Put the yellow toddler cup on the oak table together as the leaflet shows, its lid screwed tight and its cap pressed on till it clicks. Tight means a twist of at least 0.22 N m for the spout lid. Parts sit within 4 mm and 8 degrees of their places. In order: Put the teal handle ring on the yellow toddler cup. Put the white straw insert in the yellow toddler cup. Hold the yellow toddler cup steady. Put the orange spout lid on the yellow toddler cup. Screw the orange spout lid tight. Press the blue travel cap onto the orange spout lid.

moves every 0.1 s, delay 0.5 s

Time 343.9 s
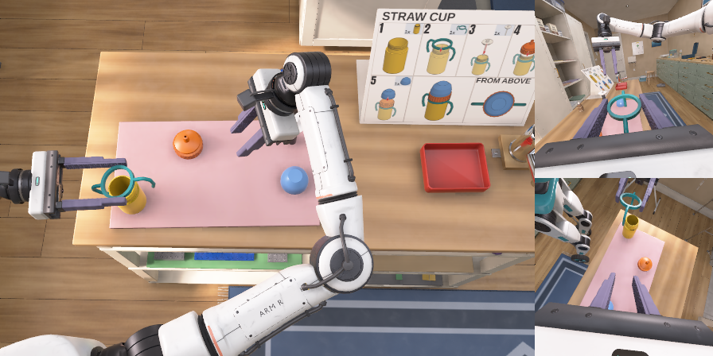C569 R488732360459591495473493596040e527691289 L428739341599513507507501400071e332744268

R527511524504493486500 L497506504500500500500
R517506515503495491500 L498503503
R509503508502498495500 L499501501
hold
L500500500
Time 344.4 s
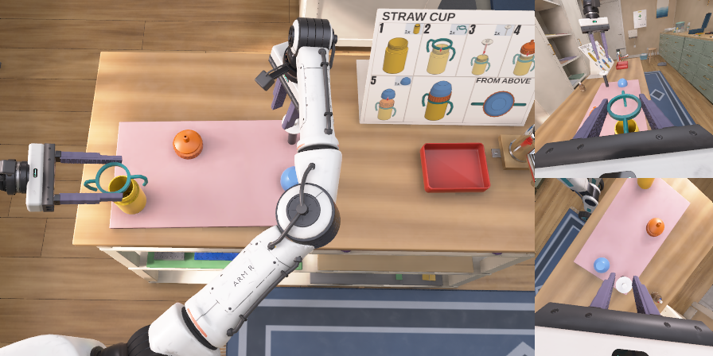C569 R510742378488599497455497589040e514679304 L424747345594533509510500400071e328736272

hold
L500501500
R500505500e501506500 L500505500e501506500
R500513500e500514500 L500513500e501514500
R500521500e500520500 L500520500e501520500
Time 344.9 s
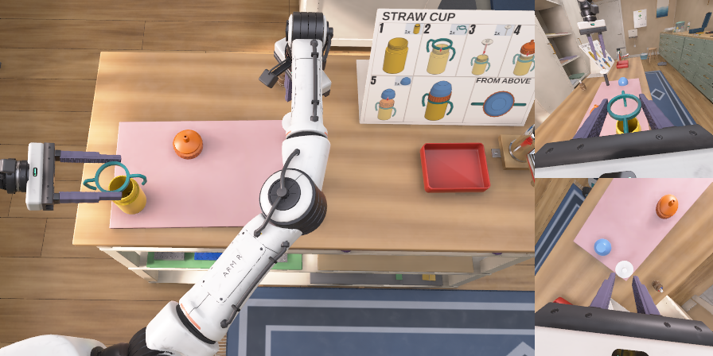C569 R517744384500600500450500586040e509678309 L423748346594533509510500400071e329736272

R500523500e500521500 L500523500e501521500
R500521500e500521500 L500521500e501520500
R500516500e500519500 L501516500e500518501
R501509500e499511500 L501508500e499511501
L500502500
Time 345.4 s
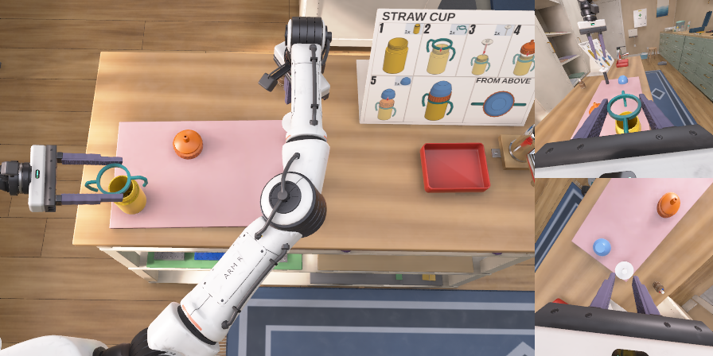C569 R516747384500600500450500586040e509681309 L423751346594533509510500400071e329739272

hold
R499500500
hold
R500500500500500500490
R499501500 L500501500
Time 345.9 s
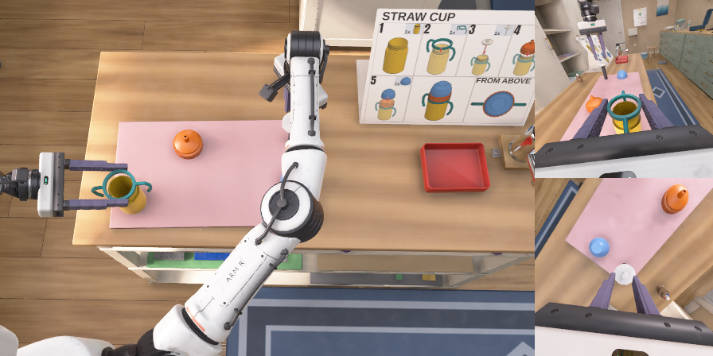C569 R517757384500600500450500586040e509691309 L423761346594533509510500400071e329749272

R499503500 L501503500
R499505500 L501504500
R500505500 L501505500
R500505500 L500506500
R500506500 L500506500
R500506500 L500506500
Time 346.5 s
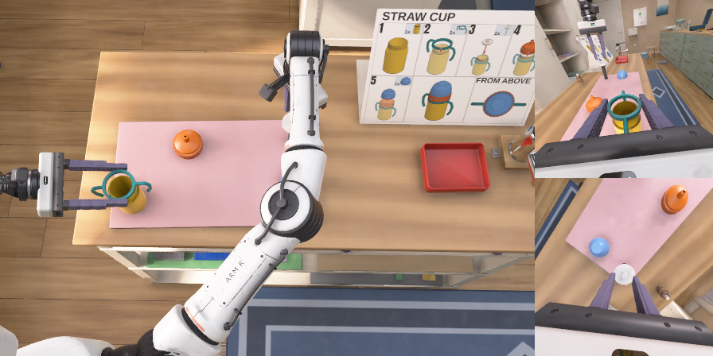C569 R516757384500600500450500586040e509690309 L423761346594533509510500400071e329749272

R500505500 L500505500
R500505500 L500505500
R500505500 L500506500
R500505500 L500506500
R500504500 L500505500
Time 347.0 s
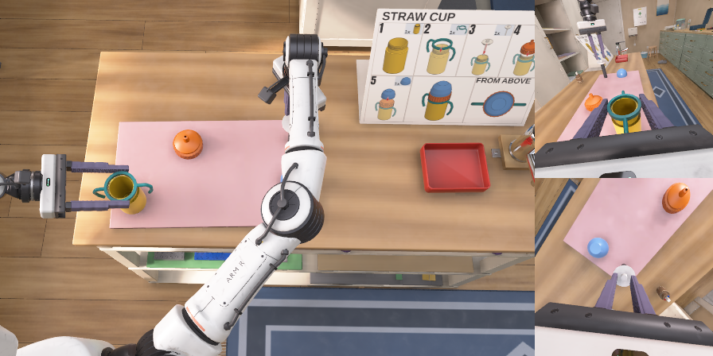C569 R516759384500600500450500586030e509691309 L423764346594533509510500400071e330750272

R500503500 L500505500
R500502500 L500506500
L500505500
L500503500
L500502500
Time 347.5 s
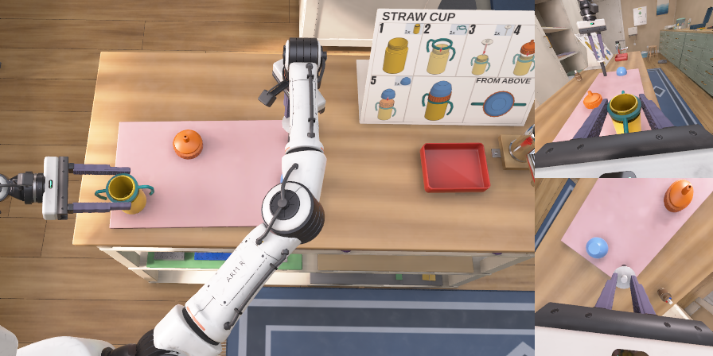C569 R516762384500600500450500586030e509692309 L423766346594533509510500400071e330751271

L500501500
hold
R500500500499500500482 L500500500500500500513
hold
hold
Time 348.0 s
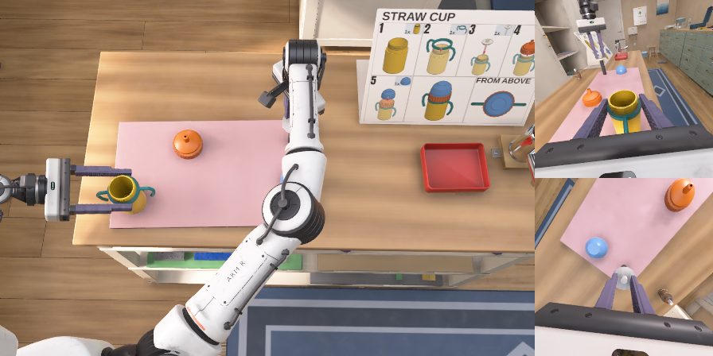C569 R516763384500600500450500586030e510693309 L423769346594533509510500400071e331752271

hold
hold
hold
R500500500501500500496
hold
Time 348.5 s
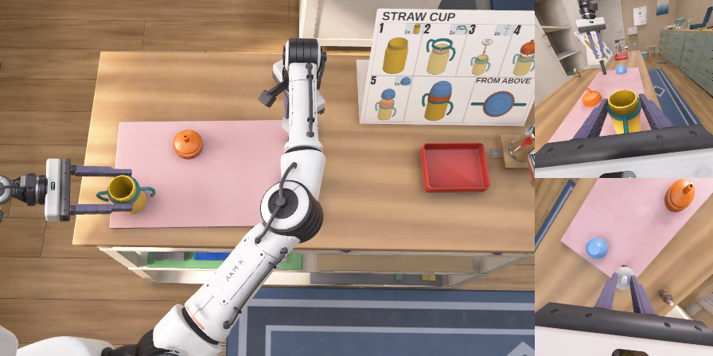C569 R516763384500600499450500586026e509693310 L424769346594533509510500400077e331752271

L500500500
hold
hold
R500493500 L500503500
R500482500 L500507500
R499467500500497500500 L499514500
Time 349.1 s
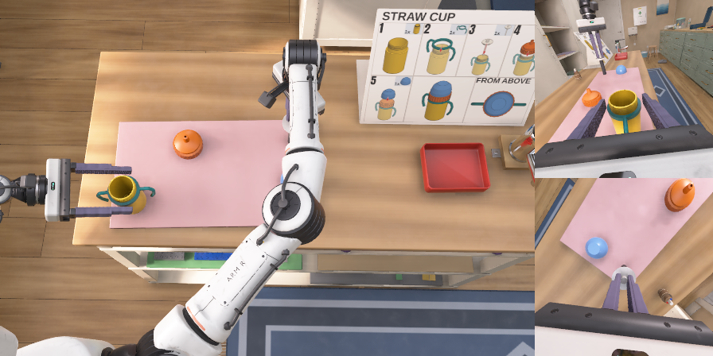C569 R516763384500600500450500586015e510693309 L423769346594533509510500400084e331752271

R499456500499494500500 L498518500
R499453500499490500500 L499518500
R497458499500485500500 L499514500
R489471495500482500500 L500508500500501500500
R478484491500481500500 L500503500500501500477
R464495485499481500500 L500500500500500500500
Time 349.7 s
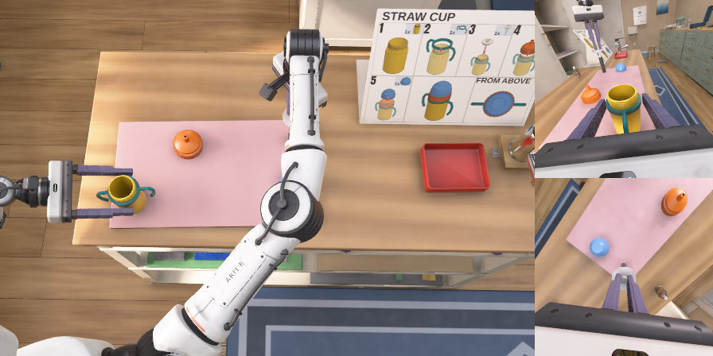C569 R516753384500600500447499585015e509690309 L423774346594533509510500400084e332753270

R454499480499481500500
R450500479500481500500
R449500479500481501500
R449500478499481502500
R448500478499481502500
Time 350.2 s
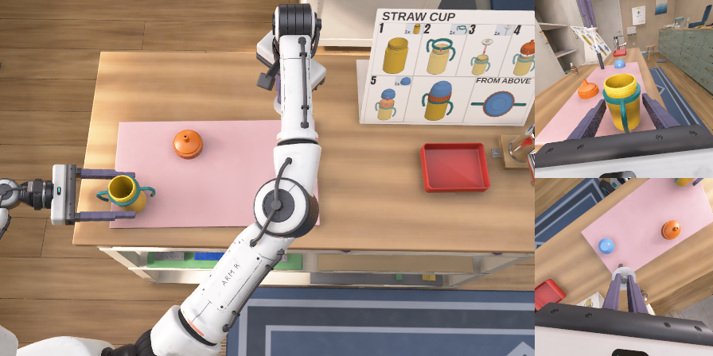C569 R509736381500600500424500565015e506683308 L423779346594532508509500400084e334754270

R448500479499481501500 L500500500500500500491
R448500479499481501500
R448500479499481501500
R448500479500481501500
R448500479500482501500
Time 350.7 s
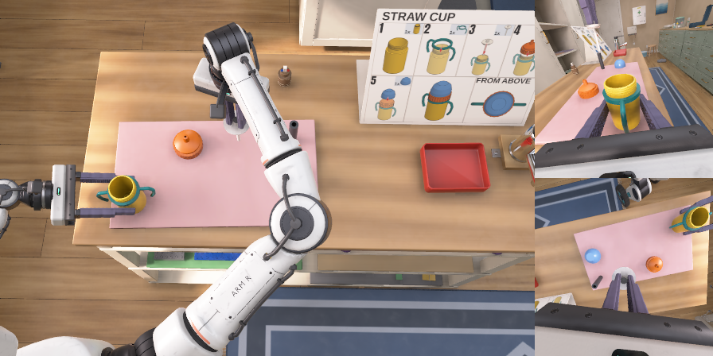C569 R484736371500600500407500536015e512682302 L423779346594532508509500400067e334754270

R449500478499482501500
R449500479499481501500
R449501479500481501500
R452501480500481501500
R457503483500481501500
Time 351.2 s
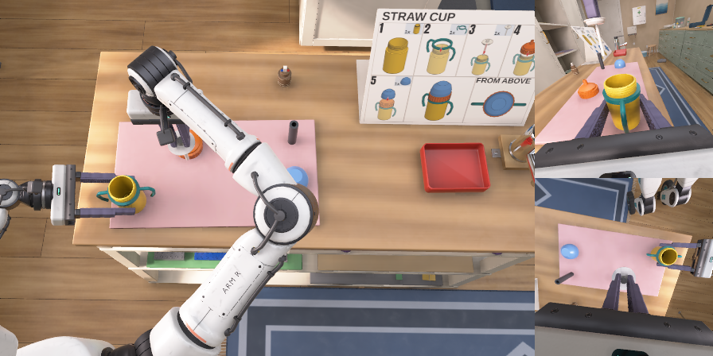C569 R456736360500600500400500500015e506677305 L423779346594532508509500400067e334754270

R470513488499481501500
R483525493499481501500
R493537498500482502500
R498543499500482501500
R500535500500485501500
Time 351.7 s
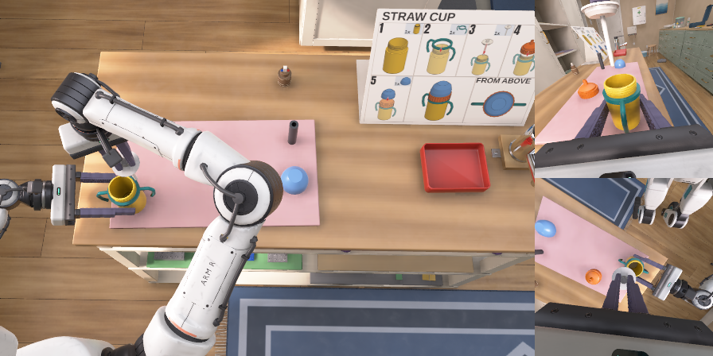C569 R428736349501600500406501465015e493669311 L423779346594532508509500400067e334754270

R501522500500490500500
R501510500501495500500
R500503500
hold
hold
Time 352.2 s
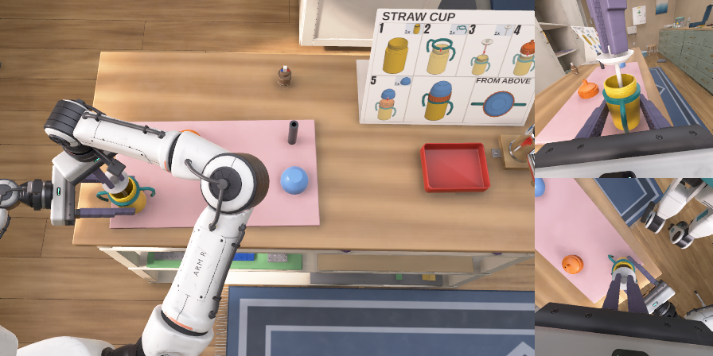C569 R419753345500600499427499432015e487674316 L423779346594532508509500400067e333754270

R500501501
R500503501500500499500
R500506500
R500507500
R500508500
R500508500
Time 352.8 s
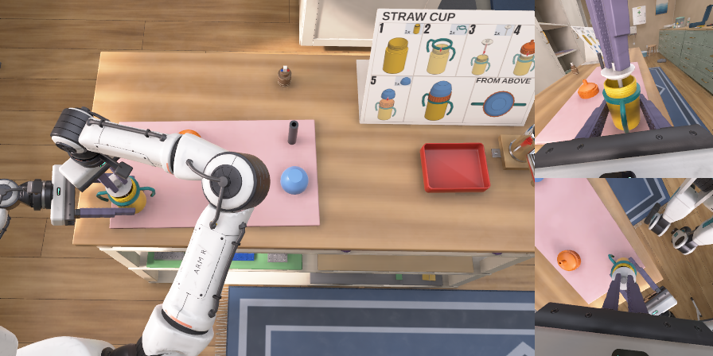C569 R419757345500600500431499427015e488676317 L423779346594532508509500400067e334754270

R500506500
R500504500500500500520
hold
hold
hold
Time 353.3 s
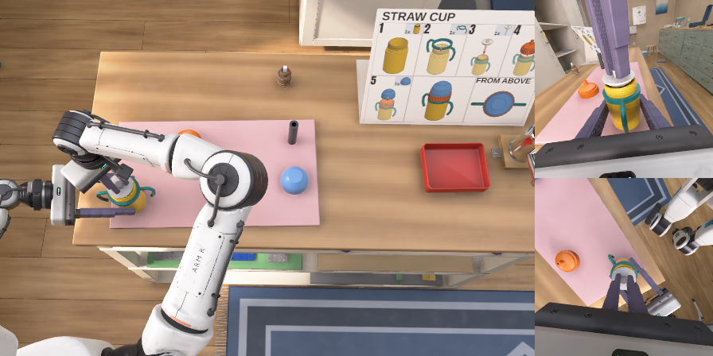C569 R419761346500600500431500427015e487677318 L423779346594532508509500400067e334754270

hold
hold
hold
hold
R501493501
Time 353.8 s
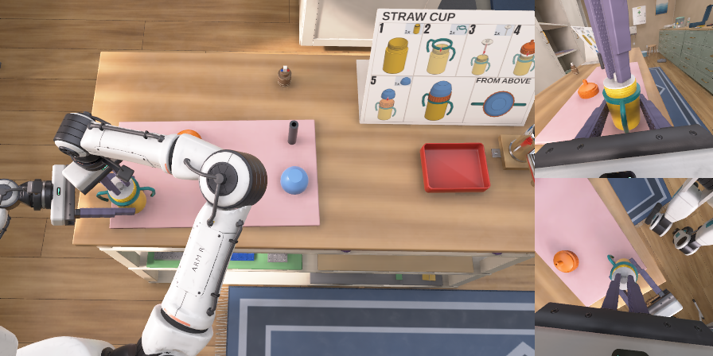C569 R419762346500600500431500427028e487677318 L423779346594532508509500400067e334754270

R504486504500500500540
R510482511500501500540
R517483519500503500540
R524490528500507500540
R531497535500510500540
R534500539500512500525
R534500539501513499500e506510502
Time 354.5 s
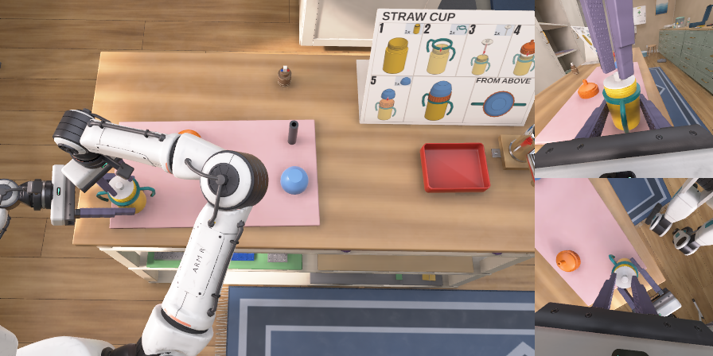C569 R420759346500600500431500427035e487676318 L423779346594532508509500400067e334754270

R534501539501513499500
R532504537501513500500
R527513531501513500500
R521523524501513499500
R512534515501513499500
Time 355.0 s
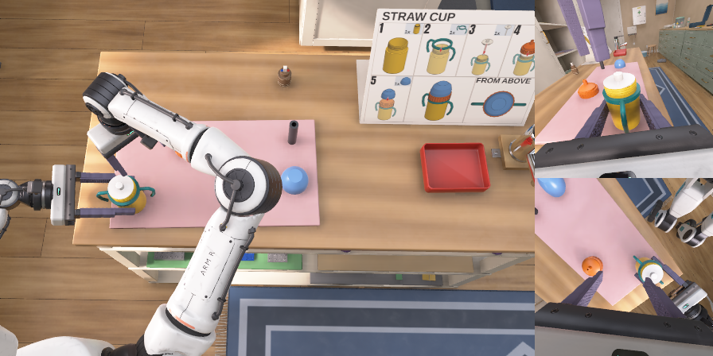C569 R434754362500600499422499438096e492678316 L423779346594532508509500400067e333754270

R504540507501513500500
R501533502501510500500e495504504
R500520500500507500500
R499508500
hold
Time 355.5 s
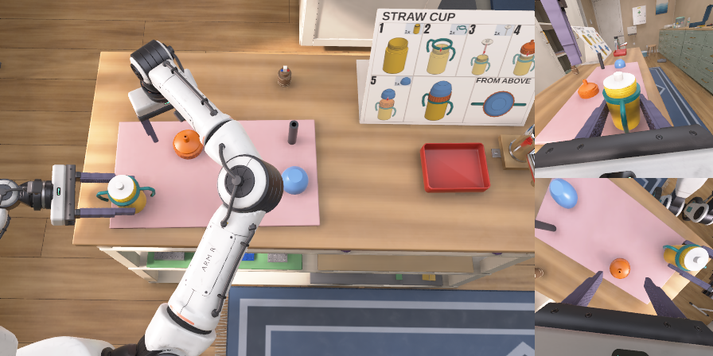C569 R450760380500600500409500459096e492684318 L423779346594532508509500400067e334754270

R500500500501500500500
hold
R501500500
hold
hold
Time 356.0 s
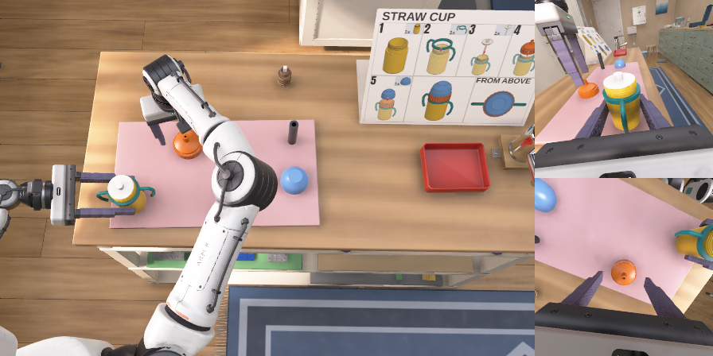C569 R451774382500600500403500475096e490687321 L423779346594532508509500400067e334754270

R500503500499500500490
R500508500
R499515500
R499521500
R500524500e497507503
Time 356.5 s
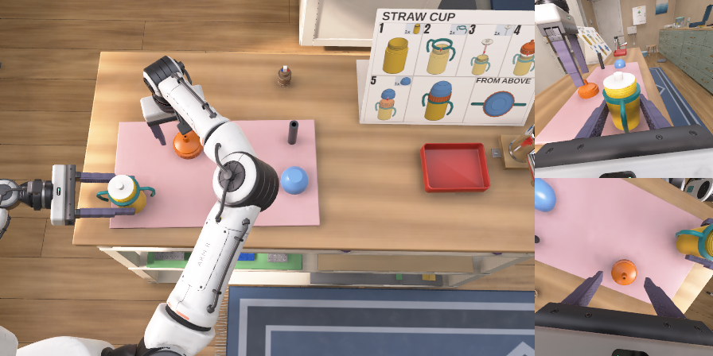C569 R451774382500600500403500475096e491687320 L423779346594532508509500400067e334754270

R500523500e493501503
R500517500e493498502
R500510500e496497500
R500505500
hold
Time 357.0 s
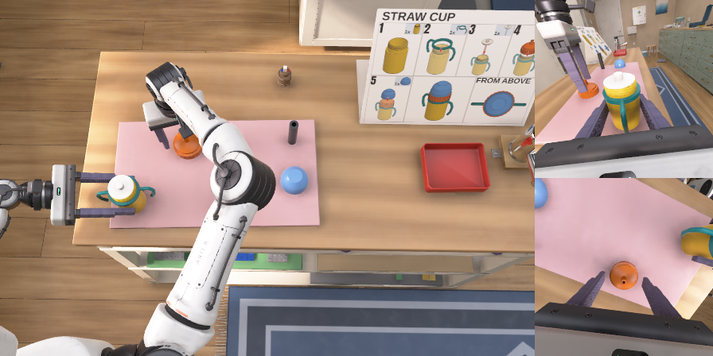C569 R451780382500600499403500475086e490690322 L423779346594532508509500400067e334754270

hold
R500500500500500500481
hold
hold
hold
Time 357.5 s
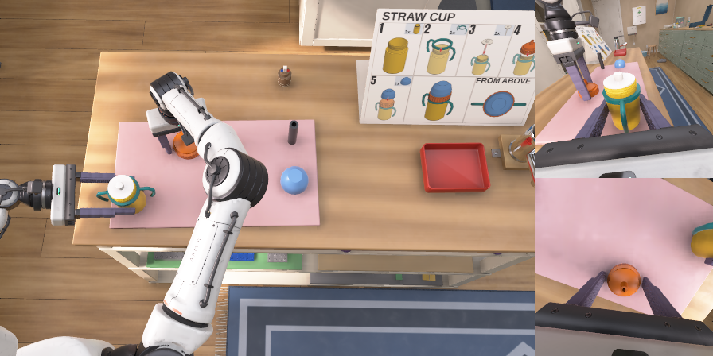C569 R451789382500600500403500475086e486690323 L423779346594532508509500400067e334754270

hold
hold
R500499500500500500493
R500499500500500500504
hold
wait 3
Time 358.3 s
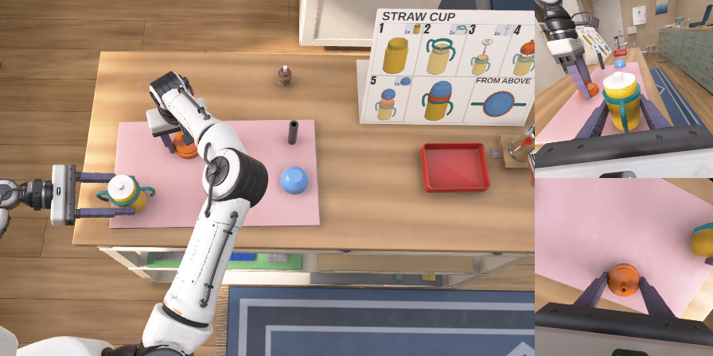C569 R451789382500600500403500475072e486690323 L423779346594532508509500400067e334754270

hold
R500494500
R500485500
R500470499
R500458500
R500451500500501500500
R499450499
R496456495499501500500
R491465489
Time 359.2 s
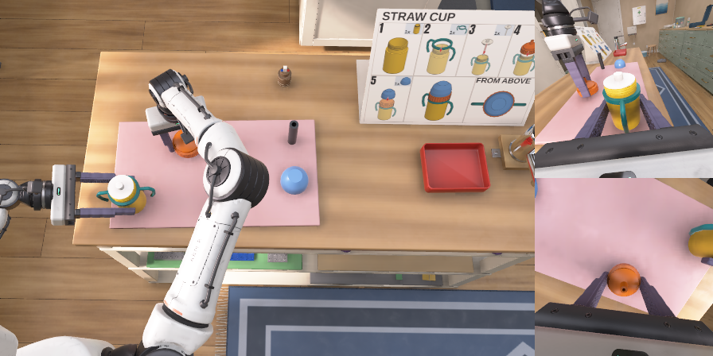C569 R451785382500600500403500475072e487689322 L423779346594532508509500400067e334754270

R482479479500501500500
R474490471500501500500
R470497465
R467499462499501500500e495486494
R465500461e492485495
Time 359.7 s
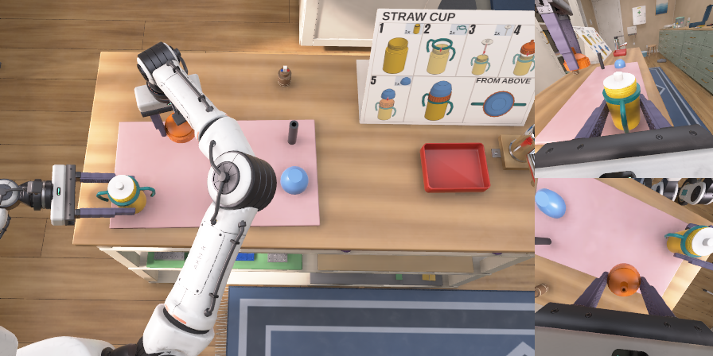C569 R451763381500600500403500476072e490679318 L423779346594532508509500400067e334754270

R466501461499501500500
R469506464e492496501
R472510469500501501500e494503504
R480512478
R488511486499501501500
